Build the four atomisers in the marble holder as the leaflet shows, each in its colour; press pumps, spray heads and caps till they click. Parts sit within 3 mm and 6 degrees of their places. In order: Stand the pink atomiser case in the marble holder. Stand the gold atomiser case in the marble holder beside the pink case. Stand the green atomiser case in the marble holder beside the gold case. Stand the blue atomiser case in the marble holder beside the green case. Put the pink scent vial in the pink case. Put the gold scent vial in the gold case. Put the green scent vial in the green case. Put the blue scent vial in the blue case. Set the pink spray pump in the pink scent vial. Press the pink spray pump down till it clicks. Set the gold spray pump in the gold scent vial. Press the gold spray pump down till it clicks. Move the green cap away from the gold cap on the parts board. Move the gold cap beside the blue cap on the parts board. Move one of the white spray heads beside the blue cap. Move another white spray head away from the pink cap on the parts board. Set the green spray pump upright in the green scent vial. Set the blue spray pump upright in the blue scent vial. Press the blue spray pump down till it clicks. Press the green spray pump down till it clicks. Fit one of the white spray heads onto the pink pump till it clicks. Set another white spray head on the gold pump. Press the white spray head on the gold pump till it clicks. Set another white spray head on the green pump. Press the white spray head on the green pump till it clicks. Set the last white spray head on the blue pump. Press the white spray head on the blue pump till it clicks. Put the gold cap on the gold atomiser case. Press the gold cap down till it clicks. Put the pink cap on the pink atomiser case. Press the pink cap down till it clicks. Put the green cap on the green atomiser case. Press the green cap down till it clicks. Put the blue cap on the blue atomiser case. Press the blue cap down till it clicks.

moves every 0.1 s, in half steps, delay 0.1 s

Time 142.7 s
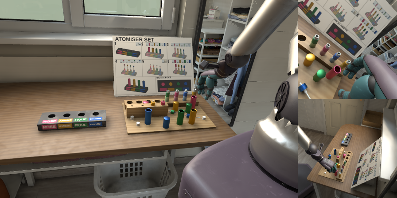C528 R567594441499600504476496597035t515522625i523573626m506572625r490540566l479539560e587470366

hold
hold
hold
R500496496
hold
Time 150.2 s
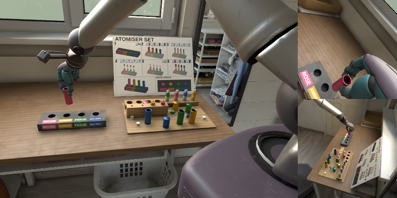C528 R427587414497600503436496577016t515532624i524565626m506561625r490543556l478542551e509483357

R423534475502512501500t502513496i499489497e439562480
R456534485t503515496i498488497m500497499
R483524495t503513496i498489497m500497499
hold
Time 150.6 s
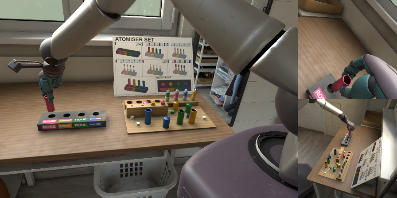C528 R416594411497600503441496580016t515532624i524565626m506561625r490543556l478542551e501492354

hold
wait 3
R504498500
R506496501
hold
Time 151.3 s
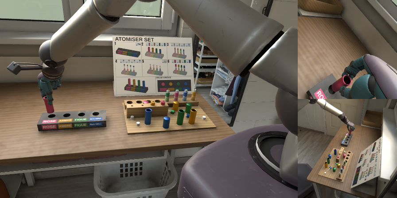C528 R416594411497600504441495580016t515531624i524565626m506561625r490543556l478542551e501492354

hold
R503498499
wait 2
R503500497
R503504497501500503500
R506508496502500505500
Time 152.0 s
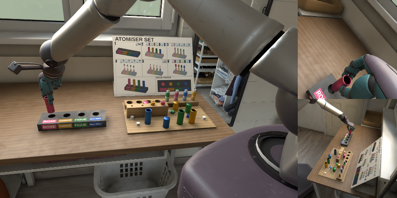C528 R416594411497600504441495580016t515531624i524565626m506561625r490543556l478542551e501492354

R506510496503500508500
R507512494503500508500
R507512494501500507500
R506510496502500505500
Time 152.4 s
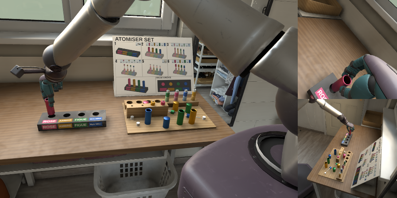C528 R417596410493600505441492580016t515531624i524565626m506561625r490543556l478542551e498492351

R505510498
R503512499
R503512499
R503512499t501513496m500498499
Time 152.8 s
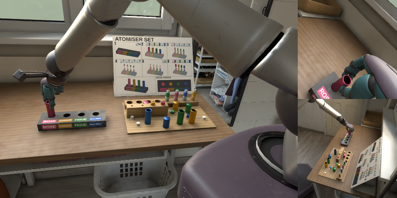C528 R417599410491599506441490580016t515531624i524565626m506561625r490543556l478542551e497493349

R503510499
R503512499
R503512499
R503512499
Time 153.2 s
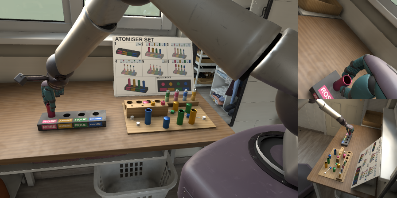C528 R417601410491599506441490580016t514532624i524564626m506562625r490543556l478542551e495495348

R503510499
R503510499
hold
hold
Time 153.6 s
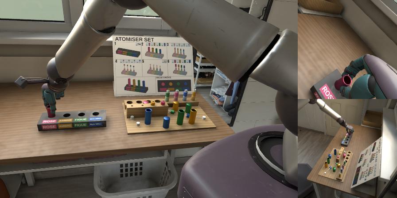C528 R417604410491599506441490580016t514532624i524564626m506562625r490543556l478542551e494496348

R503500499
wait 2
Rt502506498i499494498m500499499
R503498499t501500500i500500501m500500501
Rt500498500i500502500m500502500
R503492499t500496500i500504500m500504500
R503474499t500490500i500509499m500511500r500499502l500499501
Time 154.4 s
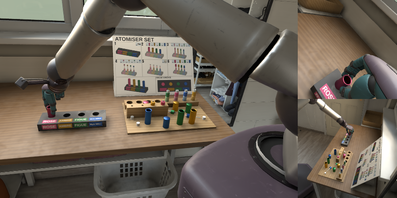C528 R417604410491599506441490580020t514530624i524566626m506563625r490543556l478542551e495496348

R504450500500502500500r500497504l501497503
R513420501500506500500i500504499r500499505l501498505
R526400500499510502500t501498500m500502500r500499503l501499503
R562408503498518499500i500499500r500500502l500500502
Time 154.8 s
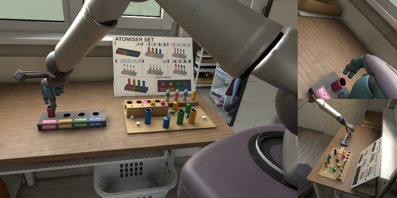C528 R418594410491599506443490581038t514521624i524574625m506573625r490541560l479539555e499487348

R596430505498526499500r500500502l500500502e541420470
R622456505498532499500r500500502
R632470507498536499500r500500502
R637480507498538499500r500500502l501500502
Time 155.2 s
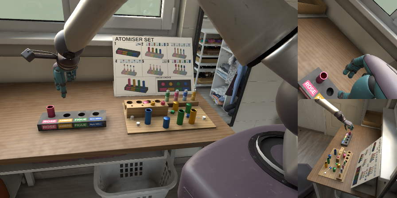C528 R435582411492599506457491590037t515520624i524573626m506573625r490541563l478539557e505474340

R636486509499540497500r500500502
R634490508499542497500r500500502
R636494509497544497500l500500501
R637496507496544498500r500499501e520476480
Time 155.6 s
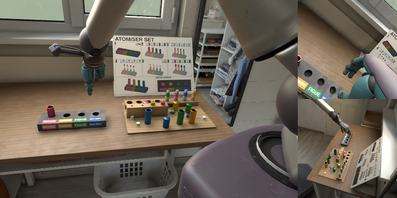C528 R459580413495600507480492598037t515520624i524573626m506573625r490541565l479539559e508467332

R636498509498544499500r500499501e519480486
R637502507499544497500
R634502508499546497500
R634504508497546497500
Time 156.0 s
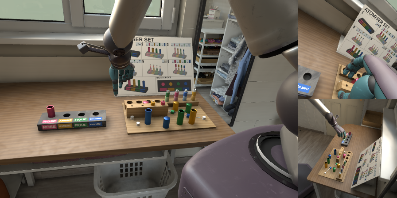C528 R484580414497600507508493599037t515520624i524573626m506573625r490540566l479539559e511464330

R636504509498546499500
R637508507498544499500
R637510507498542499500
R634512508497542497500
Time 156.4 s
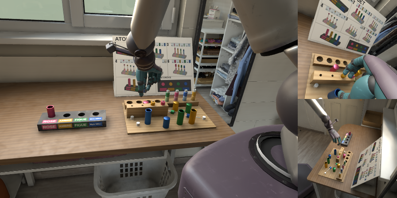C528 R508581416499600506536495593037t515520624i524573626m506573625r490540566l479539559e513463331

R634514508497540497500e515502537
R634516508499540497500e515506541
R634520508498538499500e511512546
R628526508498534499500e504522550
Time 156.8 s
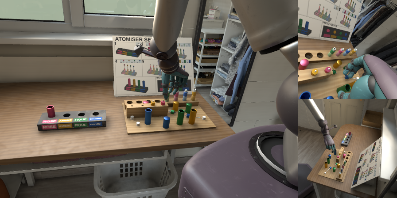C528 R532584417502600504558495581037t515520624i524573626m506573625r490540566l479539559e515464338

R617532507498530499500e501528553
R585538504501522498500e493534547
R552538501501514498500e485536535
R522526499e485526520
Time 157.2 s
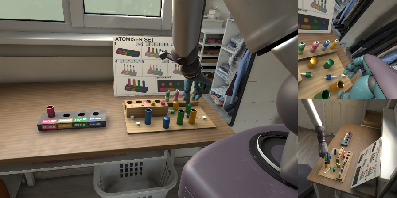C528 R551590419503600503571495570037t515520624i524573626m506573625r490540566l479539559e515469347

Re492514509
hold
hold
hold
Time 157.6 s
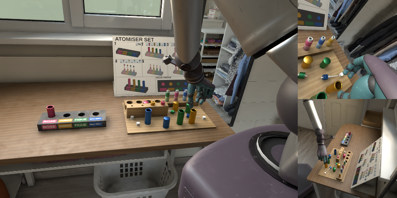C528 R552593419504600503572495569037t515520624i524573626m506573625r490540566l479539559e513471348

hold
R500500500
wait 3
R503512499499500502500
R503526499
R503540499
R503544499
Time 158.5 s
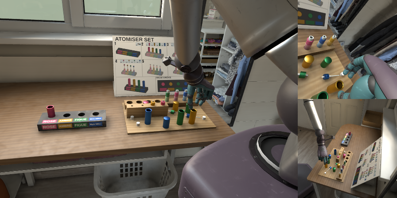C528 R552596419503600503572496569037t515520624i524573626m506573625r490540566l479539559e511474350

R503538499
R503526499
R501514498
hold
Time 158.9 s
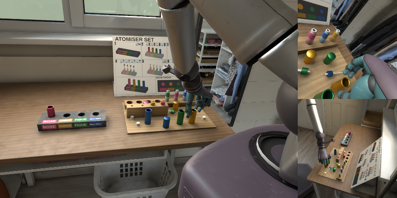C528 R553602419503600503572496569037t515520624i524573626m506573625r490540566l479539559e507481351

hold
hold
Rt500506500i500493500m500494500
Rt500512500i500487500m500488500
Rm500488500
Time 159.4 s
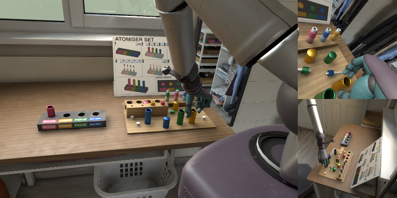C528 R552603419503600503572496569032t515523624i524570626m506570625r490540566l479539559e507481351

Rt500504500m500495500
Rt500501499i499497499m500499499
Rt501510497i499494498m500497498r500500498l500500499
Rt502518495i498492497m500493497r500500497l501500497
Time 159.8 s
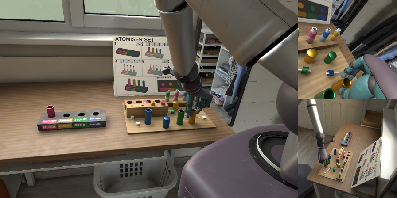C528 R552603418503600503572496569019t515528624i524562626m506563625r490540566l479539559e507481351

Rt502520494i498490497m500492497
R503496499t502520494i498489497m500491497r500500497l501501497
R503476499t502516495i499490497m499493497r500500497l501501497
R503452499t502513496i499491497m499494498
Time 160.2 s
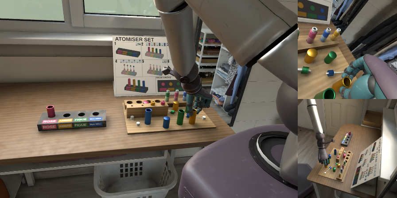C528 R552602418503600503572496569017t515530624i524562626m507562625r490540562l479539556e507480351

R500420500500498500500r500500497l500500498
R492400499500494500500l500500498
R460404498500486500500r500501497l500500498
R426422494499478502500
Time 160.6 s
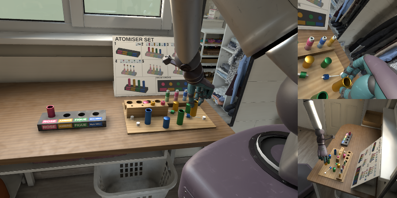C528 R551588419503600503571496571017t515530624i524561626m506562625r490540559l479540553e518465344

R396446494500470500500t502515496l500501499
R383462493500466500500t502517495i498491497m500493497r499501499
R377476492500464500500t502515496m500494498r499501499l500501499e503486469
R374482493500462500500t502514496i498492497m500495498l500501499
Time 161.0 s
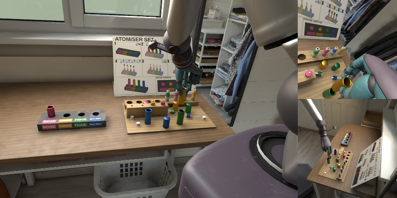C528 R533578417503600503556496582017t515530624i524561626m506562625r490541557l479541552e520459335

R374488493500460500500r500501499
R375492491499460502500
R375496491499458502500
R377498492499458502500
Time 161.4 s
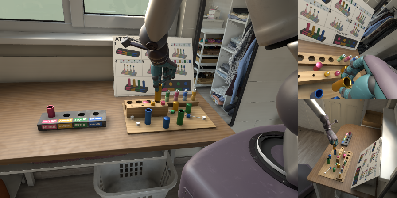C528 R509577416502600504535496594017t515530624i523562625m506562625r490542556l478542551e519459332

R375502491500458500500
R377504492500458500500
R377506492501456503500
R376508494501456503500
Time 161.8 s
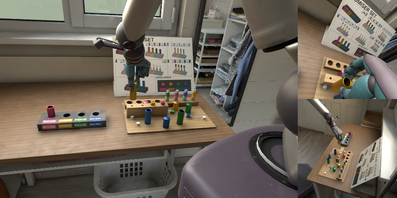C528 R486577415501600504508496600017t515530624i523562625m506562625r490542556l478542551e515462333

R377510492499458502500t502516495i499491497m500494497r500501499e482526527
R377514492500458500500t502514496i499492498m500495498e483530534
R379516493499460502500t502515496
R377520492501460503500t502517495i498490497m500494498
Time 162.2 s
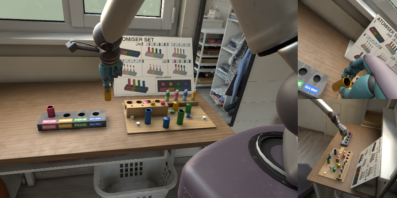C528 R463580414500600504482496598017t515530624i524562626m506562625r490543556l478542551e512467338

R379526493501462503500t502519494i498489496m500492497
R381532494501464503500
R391544494500468500500
R407552494500472500500t503519494
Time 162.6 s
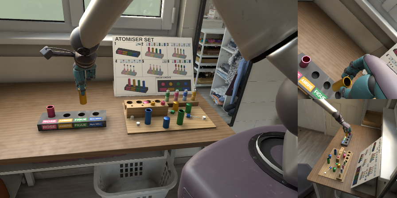C528 R441585413499600504459496591016t515530624i524561625m506562625r490543556l478542551e506477346

R439552495499480502500
R469546497501488503500
R490528498501494503500
Rt502513496i499492498m500495498
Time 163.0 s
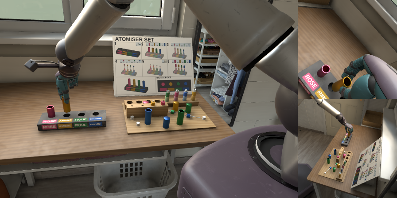C528 R430594412498600503449496586016t515530624i524561625m506562625r490543556l478542551e501485349

hold
hold
hold
hold
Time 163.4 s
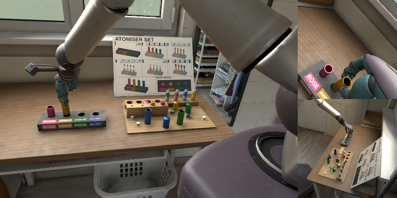C528 R429595412498600504448496585017t515530624i524562626m506562625r490543556l478542551e501486349

R504498500
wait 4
R502502501499500502500
R502506501498500504500
R502510501
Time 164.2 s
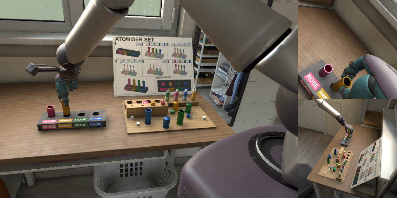C528 R430595412497600503448496585017t515530624i524562626m506562625r490543556l478542551e501486349

R502512501
R503512499
R503512499
R503512499
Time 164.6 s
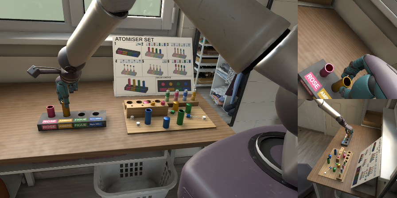C528 R430598412496600503448496585017t515530624i524562626m506562625r490543556l478542551e500487349

R503512499
R503512499
R503510499
R503512499
